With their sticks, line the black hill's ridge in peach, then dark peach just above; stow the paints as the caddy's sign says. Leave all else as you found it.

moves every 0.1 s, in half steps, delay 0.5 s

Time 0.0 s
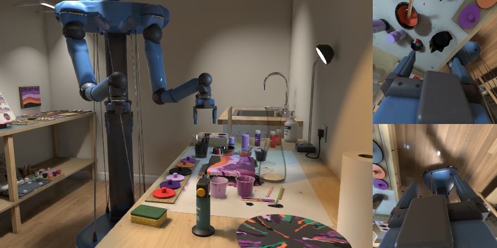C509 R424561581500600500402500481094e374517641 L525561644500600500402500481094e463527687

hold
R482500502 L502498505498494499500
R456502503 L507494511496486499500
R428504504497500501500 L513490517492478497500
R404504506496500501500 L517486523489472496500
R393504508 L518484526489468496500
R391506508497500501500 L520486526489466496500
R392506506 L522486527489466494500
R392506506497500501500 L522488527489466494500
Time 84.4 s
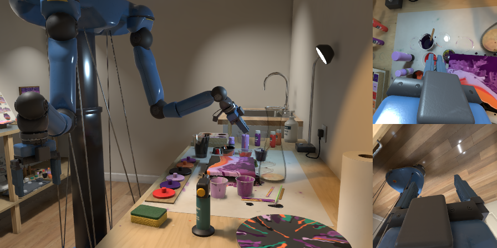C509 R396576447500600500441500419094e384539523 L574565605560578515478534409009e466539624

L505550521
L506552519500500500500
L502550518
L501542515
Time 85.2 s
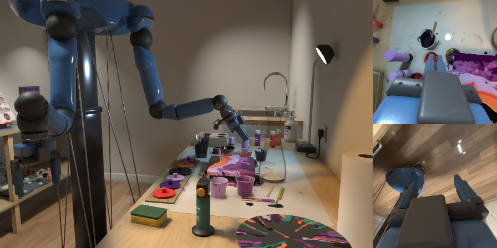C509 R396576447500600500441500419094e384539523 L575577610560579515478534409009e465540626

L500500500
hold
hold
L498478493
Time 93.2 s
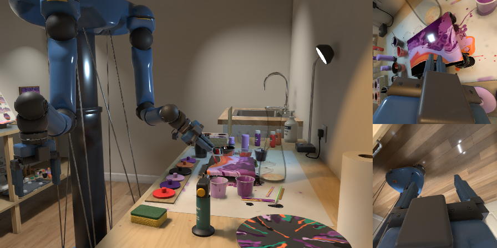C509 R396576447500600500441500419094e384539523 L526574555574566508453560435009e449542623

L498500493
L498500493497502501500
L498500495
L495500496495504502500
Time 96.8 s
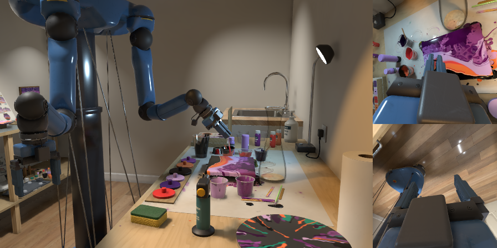C509 R396576447500600500441500419094e384539523 L549565578567574503454544423009e451542627

L545508559495494502500
L528516540
L512512519
hold
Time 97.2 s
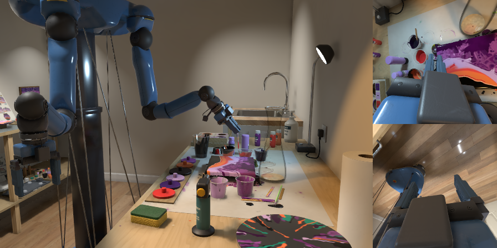C509 R396576447500600500441500419094e384539523 L563563595564577501456538418009e455541627

hold
hold
L500500500
L503512503
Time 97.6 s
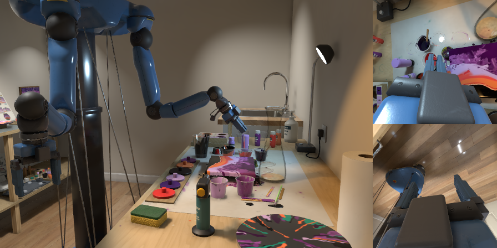C509 R396576447500600500441500419094e384539523 L571565606563578501459534416009e461541628

L505530508
L507544515499500502500
L507550517
L507550517
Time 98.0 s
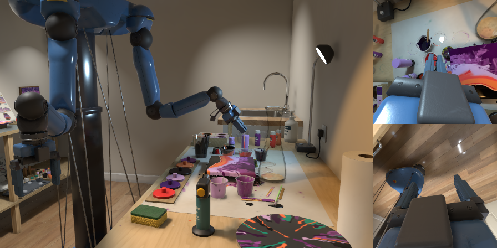C509 R396576447500600500441500419094e384539523 L571565606563578501459535416009e461541628

L507548515
L504534512
L502514507
L499502502
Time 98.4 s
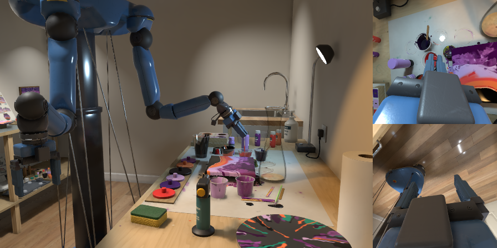C509 R396576447500600500441500419094e384539523 L573572609562578501458534416009e460541629

hold
hold
L496476492
L493452485
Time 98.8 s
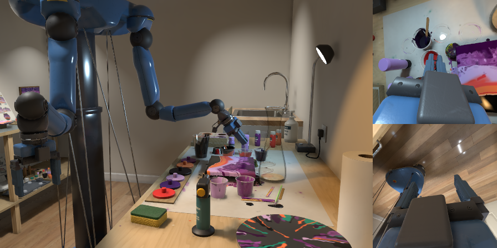C509 R396576447500600500441500419094e384539523 L574581612562578501458534416009e460541629

L490436480
L487432472
L474442459503500499500
L462456446508502496500
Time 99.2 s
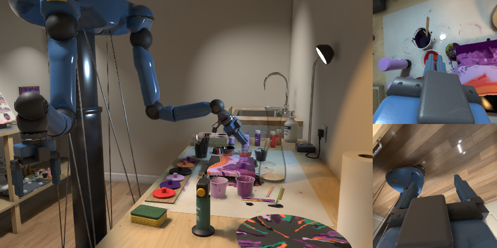C509 R396576447500600500441500419094e384539523 L574581611562578501458534416009e460541629

L448476432512506496500
L437494422515506495500
L430504417515506495500
L431506415513508494500
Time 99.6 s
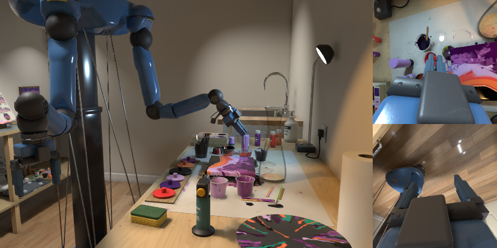C509 R396576447500600500441500419094e384539523 L571567606562578501458534416009e460541628

L430508417513508492500
L431508420513508492500
L429508419513510492500
L429510419513508492500
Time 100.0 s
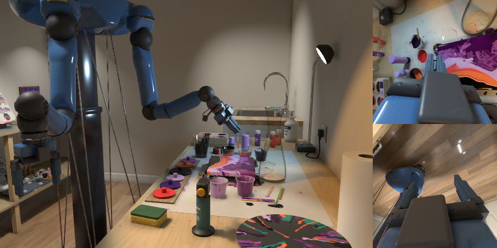C509 R396576447500600500441500419094e384539523 L557563588566575507457545422009e454542626

L429514419513508492500
L430516422514508490500
L437526433512508491500
L449536446508506495500
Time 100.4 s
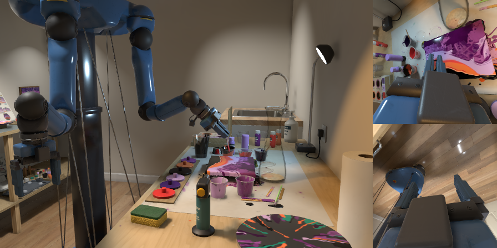C509 R396576447500600500441500419094e384539523 L543564572570570510456554429009e452542625

L471536468505504498500
L490530488
L499522497500502500500
L500516500
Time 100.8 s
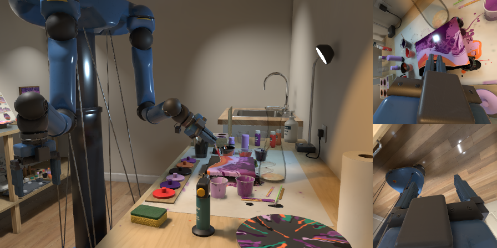C509 R396576447500600500441500419094e384539523 L526568553577563513456566439009e451541619

L499508502
hold
hold
hold
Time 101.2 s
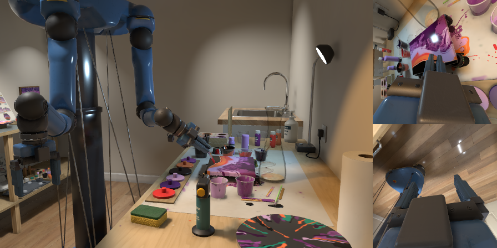C509 R396576447500600500441500419094e384539523 L522575549578562513456568441009e450541616

L500502500
L496500499
L495500496499500504500
L495500496
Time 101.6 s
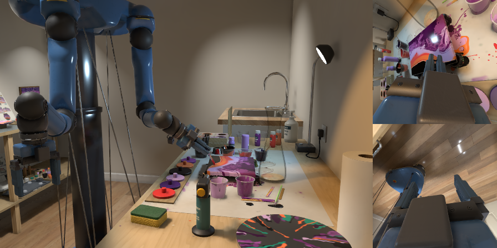C509 R396576447500600500441500419094e384539523 L522576549578561513456569442009e450541617

L495500496497498503500
L496500494
L498500495497498501500
L498500493497498501500
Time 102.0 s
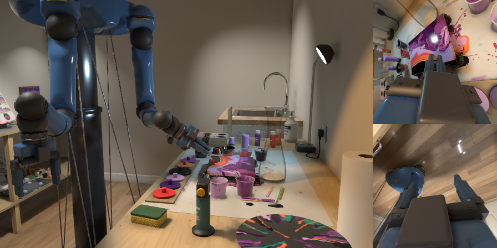C509 R396576447500600500441500419094e384539523 L522576548578561513456569442009e450541616

L498500493497496503500
L498500493497496503500
L501500492497496501500
L501500492497496501500
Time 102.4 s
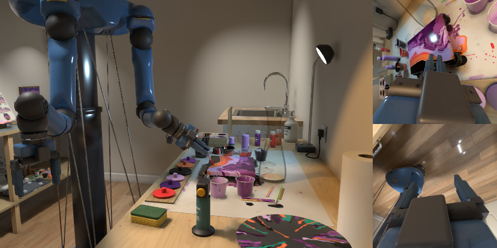C509 R396576447500600500441500419094e384539523 L521576547577562513456568441009e450540616

L500500494497496501500
L500500494497496501500
L499500491497494503500
L499500491497494503500
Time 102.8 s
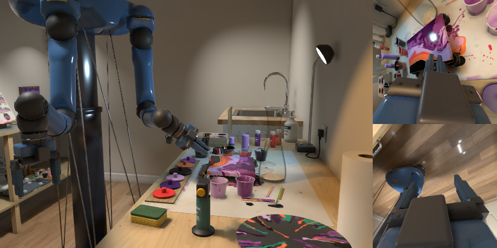C509 R396576447500600500441500419094e384539523 L521576546577562515458567439009e451540613

L500500494497494501500
L500500494497496501500
L500500494497496503500
L500500494497494501500
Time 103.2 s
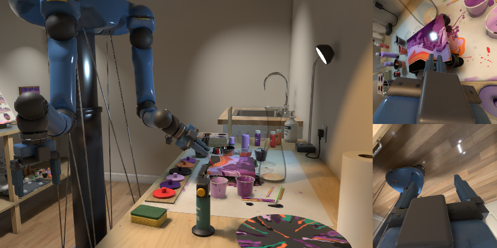C509 R396576447500600500441500419094e384539523 L521576544575563518460566436009e452539610

L500500494497494501500
L498500493497494501500
L500500494497492501500
L500500494497492501500
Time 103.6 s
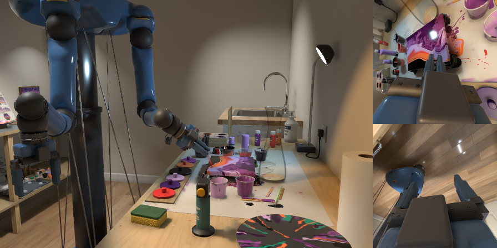C509 R396576447500600500441500419094e384539523 L521575543575564520462565435009e453538608

L500500494495494502500
L500500494497494503500
L501500492497492501500
L503500492497492501500
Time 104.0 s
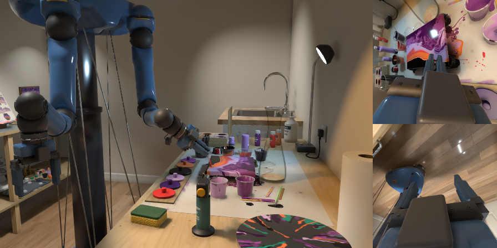C509 R396576447500600500441500419094e384539523 L521575542573564523465565432009e453538605

L503500492497494501500
L502500494497494501500
L503500492496494501500
L503500492496494501500
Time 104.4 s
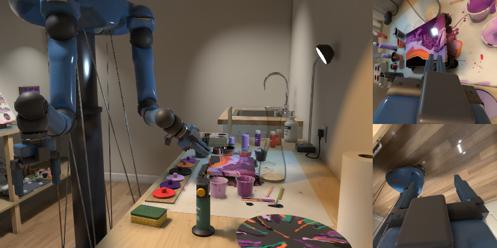C509 R396576447500600500441500419094e384539523 L521575541571565526468564430009e454536602

hold
hold
L501500498497500501500
hold
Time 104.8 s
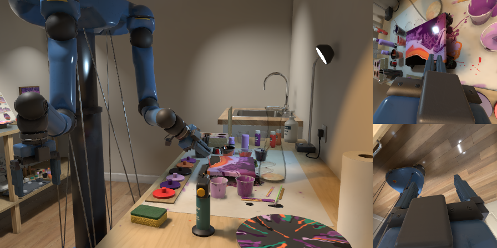C509 R396576447500600500441500419094e384539523 L522575539570565530472563428009e456535598

hold
L499500497
L500500494496498499500
hold
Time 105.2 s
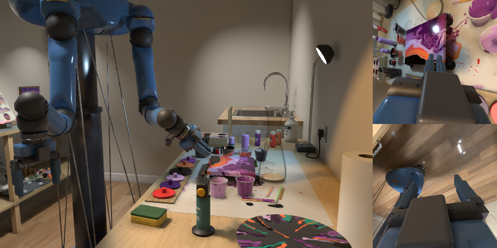C509 R396576447500600500441500419094e384539523 L522575539569565531474563427009e456534597

L502500494497498501500
L502500494497498501500
L500500494
L499500496497500501500
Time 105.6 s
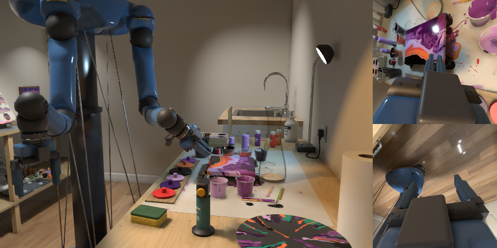C509 R396576447500600500441500419094e384539523 L522575538569565531474562426009e456534597

L499500496496500501500
L499500496
L499500496497500501500
L499500496
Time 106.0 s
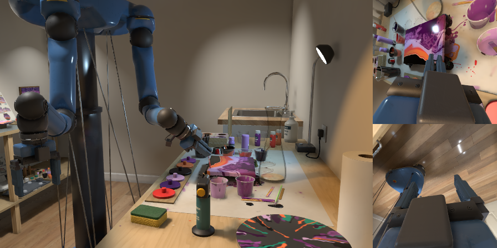C509 R396576447500600500441500419094e384539523 L522575537569566531475561425009e457533595

L499500496497500501500
L498500495
L498500495496500501500
L498500495
